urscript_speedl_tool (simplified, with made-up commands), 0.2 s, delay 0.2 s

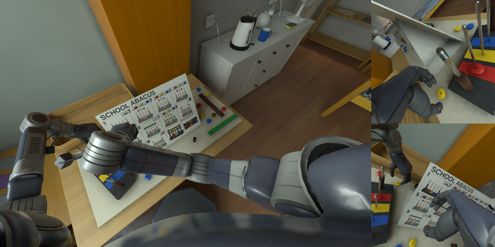R -211 460 200, -1 100 1, -33 -1 94, 46, tips 15 17 124, 24 77 126, 6 77 125, -10 40 66, -22 39 59. L -428 624 287, 0 100 -1, -94 0 -35, 46, tips 15 -16 124, 24 -77 125, 6 -77 125, -10 -40 66, -22 -39 60. Base. Head -11 57. Camera 689, 0 84 54, 100 0 0

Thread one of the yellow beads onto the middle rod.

right: speedl(in_tool([-0.233, -0.060, -0.018, -0.03, -0.01, -0.11]), a=5)
right: rq_move(134)
right: set_thumb([0.000, 0.000, 0.000])
right: set_index([0.000, 0.000, 0.000])
right: set_middle([0.000, 0.000, 0.000])
right: set_ring([0.000, 0.000, 0.000])
right: set_little([0.000, 0.000, 0.000])
left: speedl(in_tool([0.002, 0.001, -0.001, 0.00, 0.00, 0.00]), a=5)
left: rq_move(133)
left: set_thumb([0.000, 0.000, 0.000])
left: set_index([0.000, 0.000, 0.000])
left: set_middle([0.000, 0.000, 0.000])
left: set_ring([0.000, 0.000, 0.000])
left: set_little([0.000, 0.000, 0.000])
set_base([0.000, 0.000, 0.00])
set_head([0.00, 0.00])
